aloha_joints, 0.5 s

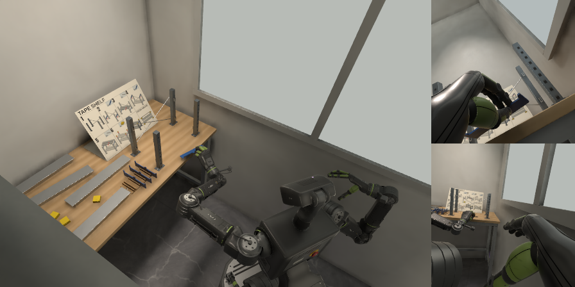R joints 155 139 -63 135 144 -95 27, 119 -319 910, 40 65 -64, 81 6 58, 96, tips 15 -12 123, 21 106 124, 4 106 125, -13 107 122, -28 104 102. L joints 88 29 -110 93 -29 -87 114, 674 152 814, 95 21 -24, -23 -5 -97, 0, tips 15 -41 124, 24 -54 125, 6 -54 125, -10 -43 55, -22 -42 51. Torso joints 122. Base. Camera -265 599 1863, 62 -37 -69, -44 -89 8
[1.542, 0.510, -1.925, 1.618, -0.508, -1.515, 1.995, 0.00, 0.015, -0.041, 0.124, 0.024, -0.054, 0.125, 0.006, -0.054, 0.125, -0.010, -0.043, 0.055, -0.022, -0.042, 0.051, 2.711, 2.424, -1.106, 2.359, 2.508, -1.654, 0.465, 1.00, 0.015, -0.012, 0.123, 0.021, 0.106, 0.124, 0.004, 0.106, 0.125, -0.013, 0.107, 0.122, -0.028, 0.104, 0.102, 0.122, 0.000, 0.000, 0.000]

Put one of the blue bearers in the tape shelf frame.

[1.669, 0.565, -1.811, 1.739, -0.085, -1.398, 1.791, 0.00, 0.016, -0.059, 0.117, 0.022, -0.044, 0.121, 0.005, -0.046, 0.121, -0.011, -0.044, 0.055, -0.022, -0.041, 0.050, 2.709, 2.421, -1.104, 2.358, 2.508, -1.653, 0.467, 1.00, 0.015, -0.012, 0.123, 0.021, 0.106, 0.124, 0.004, 0.106, 0.125, -0.013, 0.107, 0.122, -0.028, 0.104, 0.102, 0.121, 0.000, 0.000, 0.000]
